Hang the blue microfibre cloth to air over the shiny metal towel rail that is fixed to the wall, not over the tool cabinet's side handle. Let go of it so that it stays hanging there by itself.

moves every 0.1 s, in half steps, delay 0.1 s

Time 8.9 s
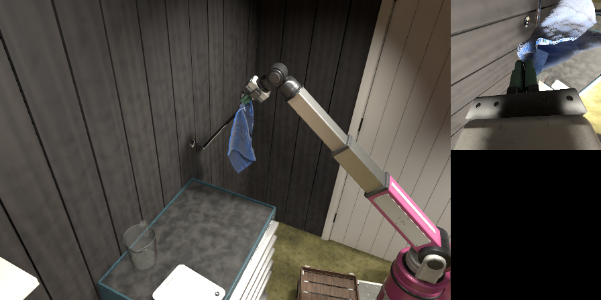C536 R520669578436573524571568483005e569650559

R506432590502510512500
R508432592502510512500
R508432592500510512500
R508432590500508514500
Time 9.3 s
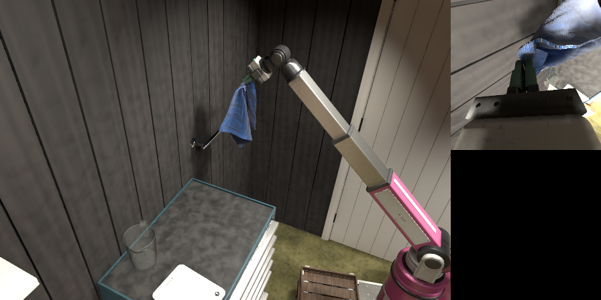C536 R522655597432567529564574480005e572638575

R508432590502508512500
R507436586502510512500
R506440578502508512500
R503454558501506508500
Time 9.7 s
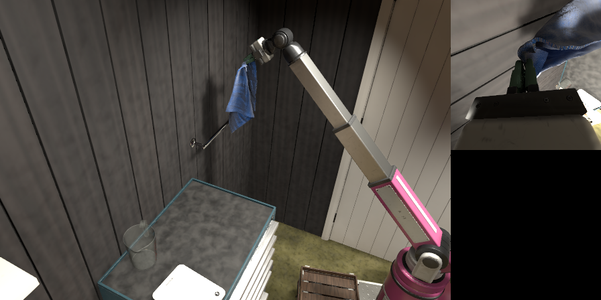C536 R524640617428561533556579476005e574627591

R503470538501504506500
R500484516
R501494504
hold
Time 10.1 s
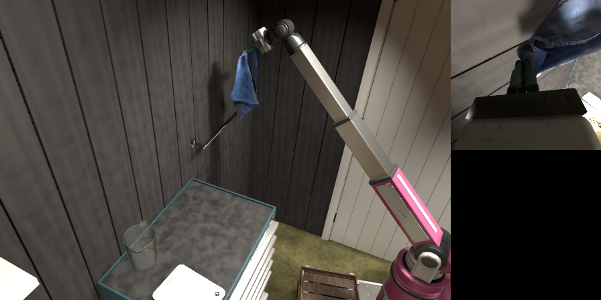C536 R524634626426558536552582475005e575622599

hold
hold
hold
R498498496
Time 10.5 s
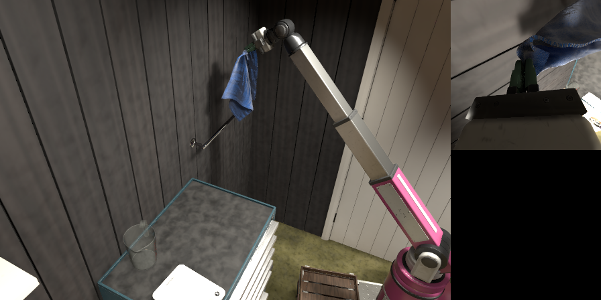C536 R524634627426557536552582475005e575622599

hold
hold
hold
hold
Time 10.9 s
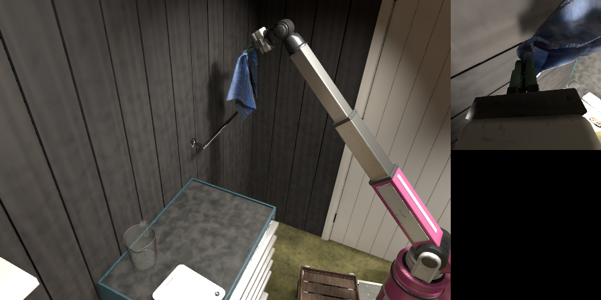C536 R524634626426558536552582475005e575622599

hold
hold
hold
hold
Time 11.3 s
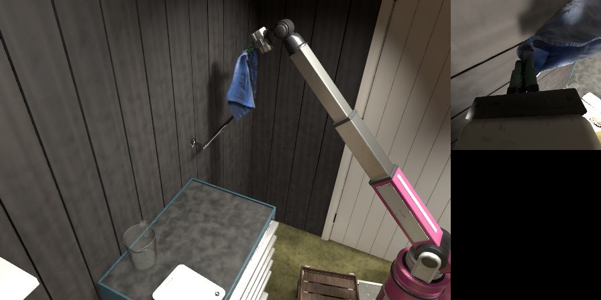C536 R524634626426558536552582475005e575622599

hold
hold
hold
hold
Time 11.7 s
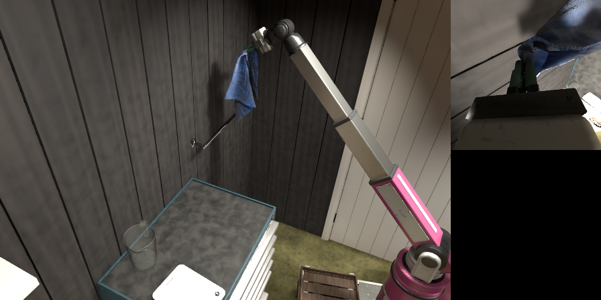C536 R524634626426558536552582475005e575622599

hold
hold
hold
hold
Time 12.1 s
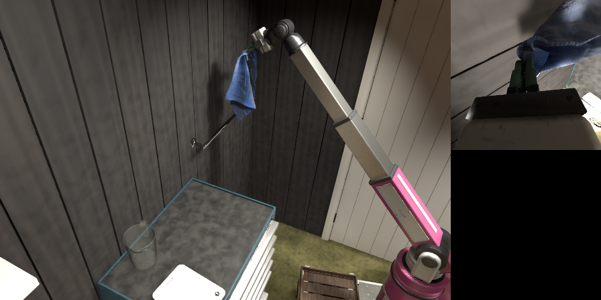C536 R524634626426558536552582475005e575622599

hold
hold
hold
hold
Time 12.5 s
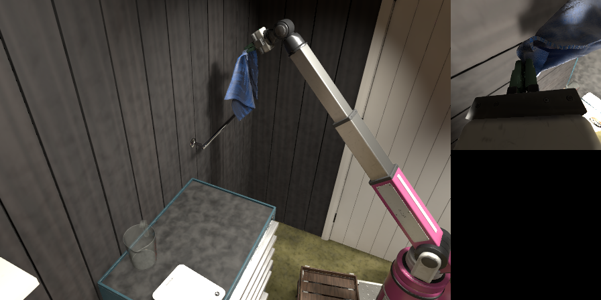C536 R524634626426558536552582475005e575622599

hold
hold
hold
hold
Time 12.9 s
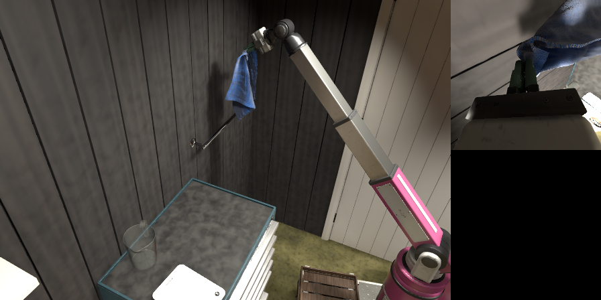C536 R524634626426558536552582475005e575622599

hold
hold
hold
hold
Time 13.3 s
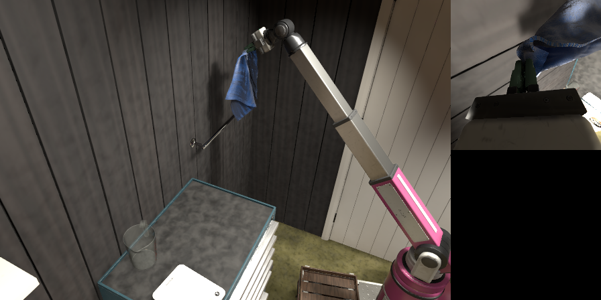C536 R524634626426558536552582475005e575622599

hold
hold
hold
hold
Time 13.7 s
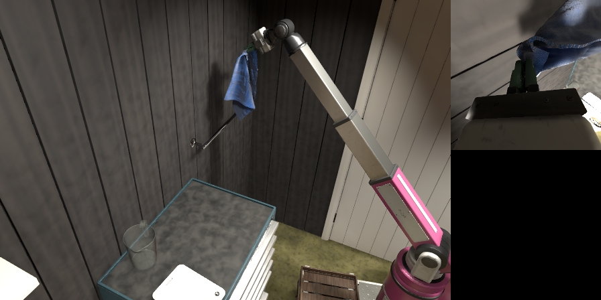C536 R524634626426558536552582475005e575622599

hold
hold
hold
hold
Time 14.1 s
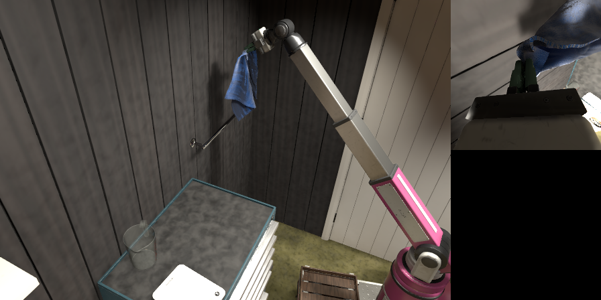C536 R524634626426558536552582475005e575622599

hold
hold
hold
hold
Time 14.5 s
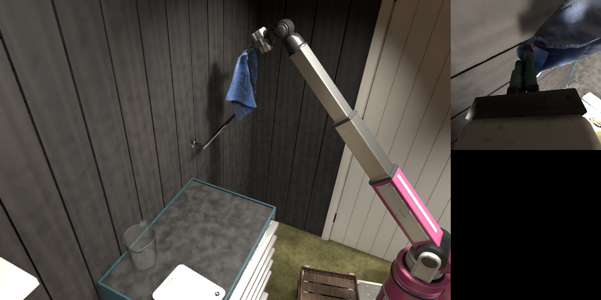C536 R524634626426558536552582475005e575622599

hold
R483498510500502502500
R465500523
R443502540
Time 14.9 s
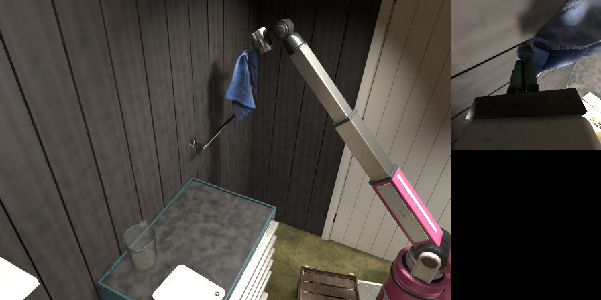C536 R523634627426557536551582475005e574622599

R426502552
R415502559
R413506562
R419526557500502500500
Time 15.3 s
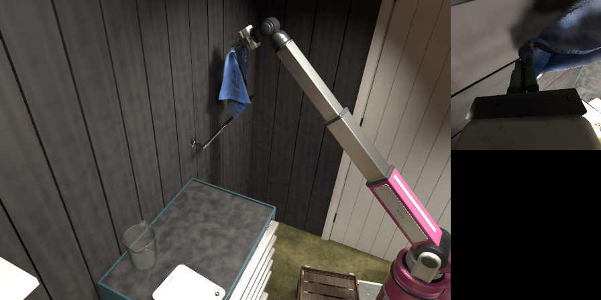C536 R506635639426557536551582474005e555623613

R431546547
R457574528500500498500
R483592510498500498500
R496602501498500498500
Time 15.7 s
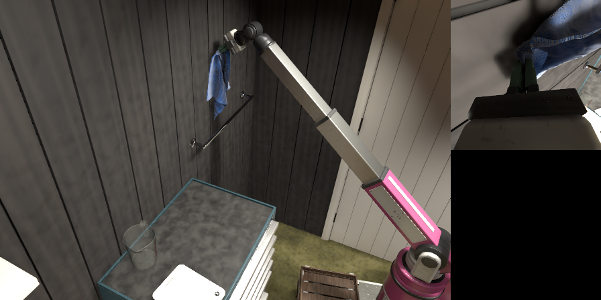C536 R494645648427558536552581474005e546631619

R500602498498500498500
R500602498498500496500
R502600498
R500602500499502496500
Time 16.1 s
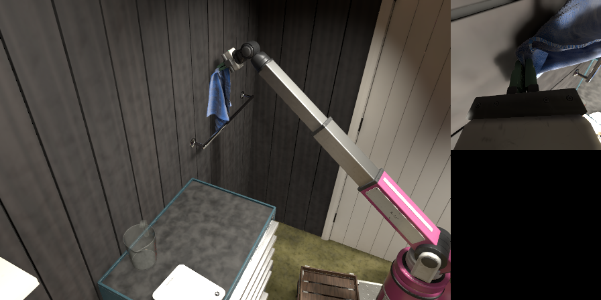C536 R493667648428560535554580473005e546651619

R500602500
R500602498498500496500
R503600496
R511596493498500496500
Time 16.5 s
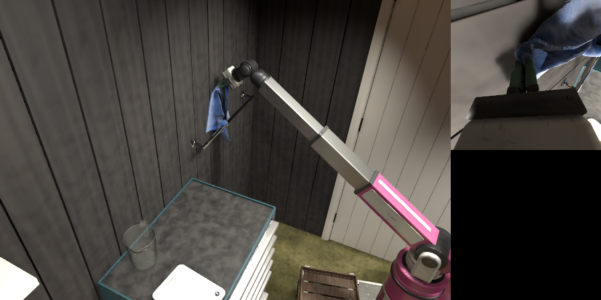C536 R494690648430562535556578472005e546672619

R525588487
R545566476
R566540465
R576526460
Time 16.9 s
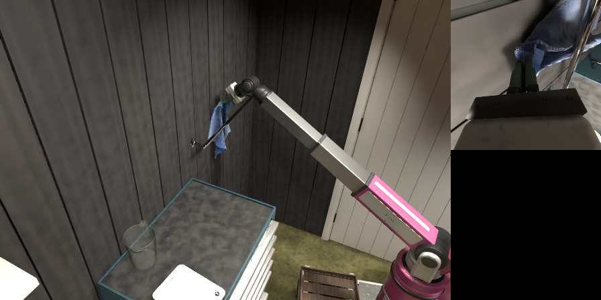C536 R499709645431563535557577472005e551689616

R576524462
R574532464
R568542465
R558556468
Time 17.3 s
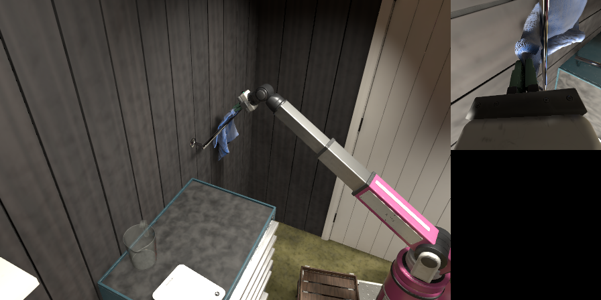C536 R517717636431563535557577472005e571699606

R549566474498500498500
R540574481
R528580484
R517584490
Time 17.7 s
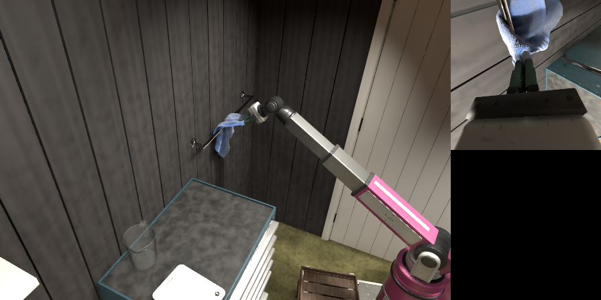C536 R527730632431564534557577471005e579709602

R507586495
R496588501
R485586506
R472580514
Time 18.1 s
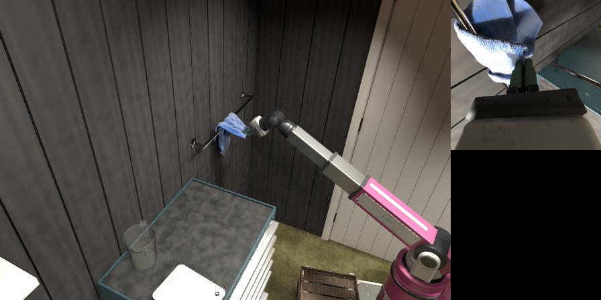C536 R529749631431564534557577471005e581727601

R462576517
R454570520
R452560522
R460546521
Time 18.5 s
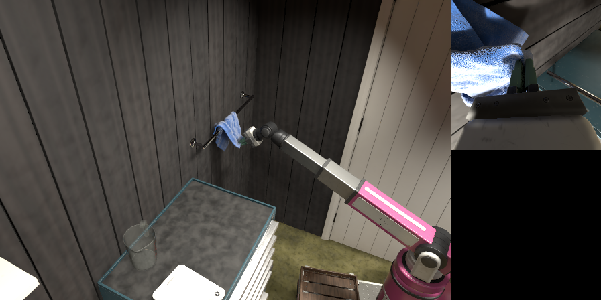C536 R521766634431564534557577471005e574742604

R472530514
R485514506
hold
hold
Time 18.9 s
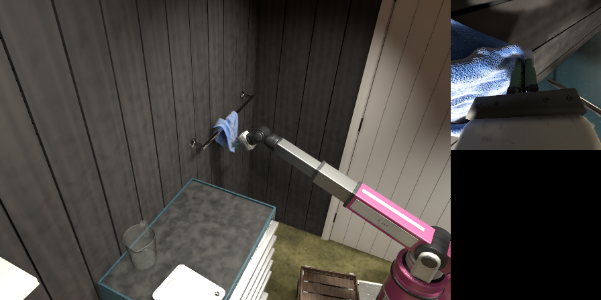C536 R514774638431564534557577471005e568749607

hold
hold
R500498500
hold
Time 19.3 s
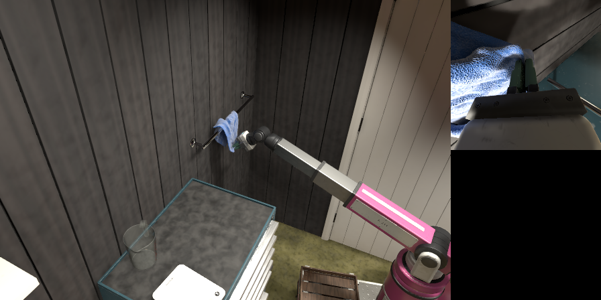C536 R515774638431564534557577471005e568749607

R500498500
hold
R500498500
hold
hold
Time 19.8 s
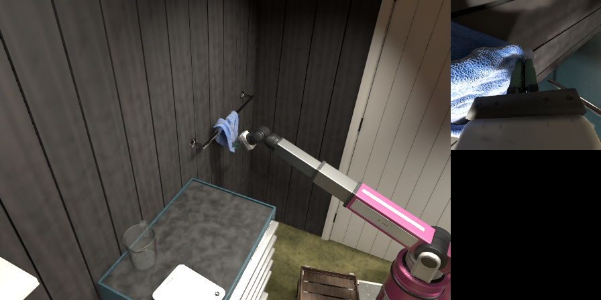C536 R515774638431564534557577471005e568749607

hold
hold
R500498500500500500532
hold
hold
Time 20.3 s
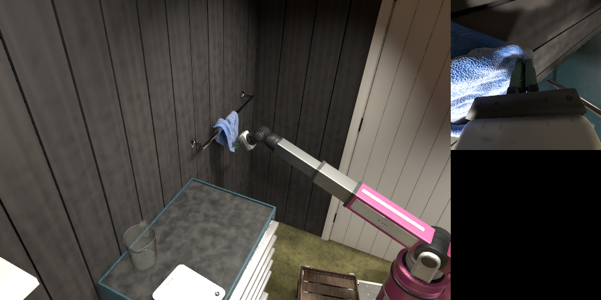C536 R515774638431564534557577471020e568749607

hold
R502498498500500500506
R513494492
R526488485500500500515
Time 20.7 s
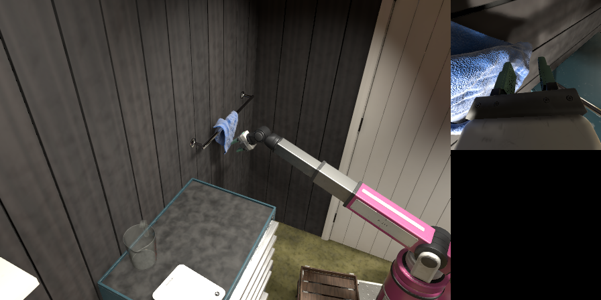C536 R516773637431564534557577471043e569748607

R547482476
R564476467500500500517
R576474460
R577474458500500500514
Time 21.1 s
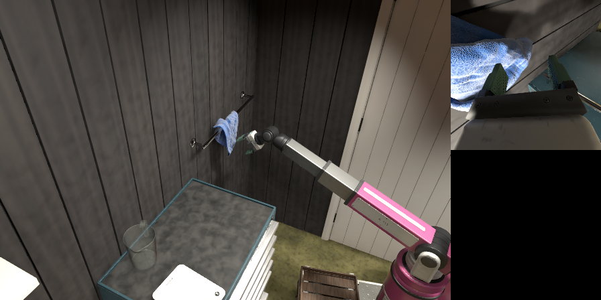C536 R527770632431564534557577471075e578746603

R574474462
R566476467500500498506
R549482475
R530488484
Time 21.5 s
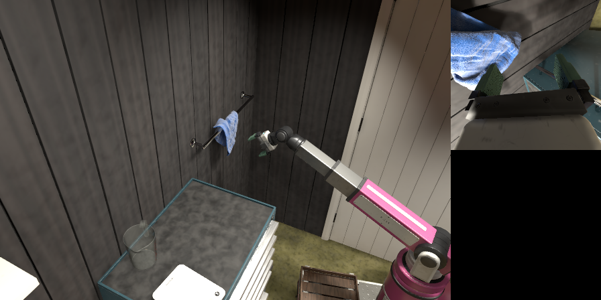C536 R542764624431564534558576471094e593742594

R513494492
hold
hold
hold
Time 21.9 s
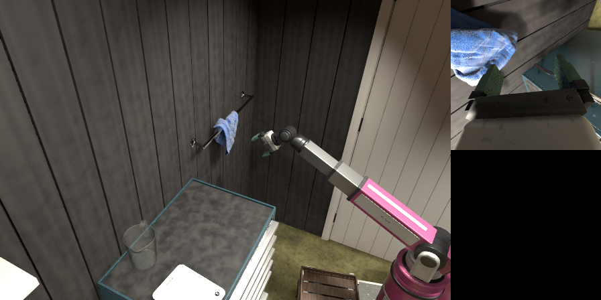C536 R545764623432565534558576471094e597740592

hold
hold
hold
hold
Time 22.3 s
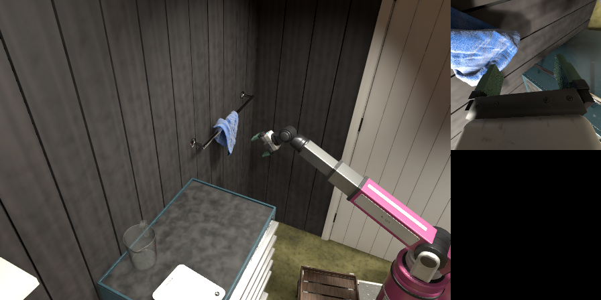C536 R545764623432565534558576471094e597740592

hold
hold
hold
hold
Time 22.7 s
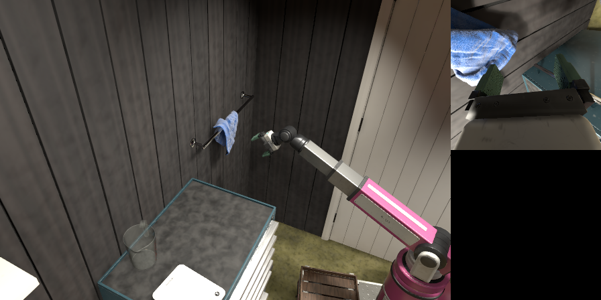C536 R545764623432565534558576471094e597740592

hold
hold
hold
hold
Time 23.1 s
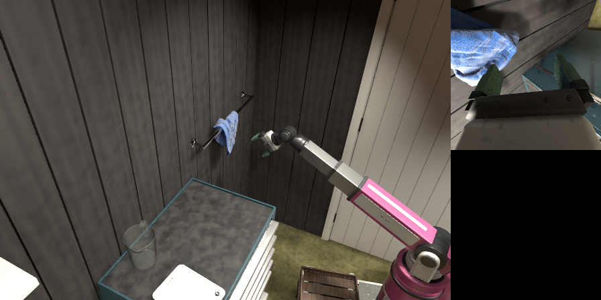C536 R545764623432565534558576471094e597740592

hold
hold
hold
hold
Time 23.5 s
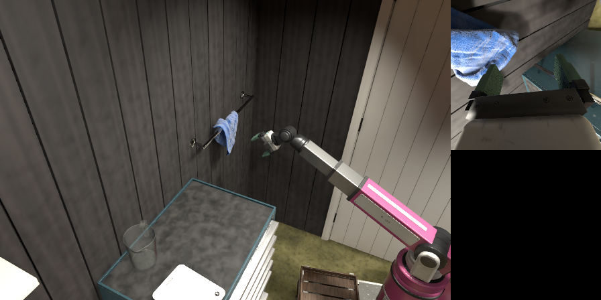C536 R545764623432565534558576471094e597740592

hold
hold
hold
hold
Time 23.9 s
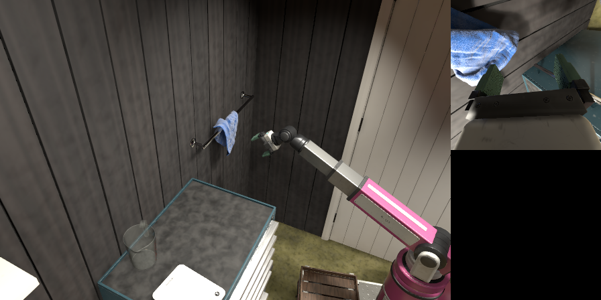C536 R545764623432565534558576471094e597740592

done
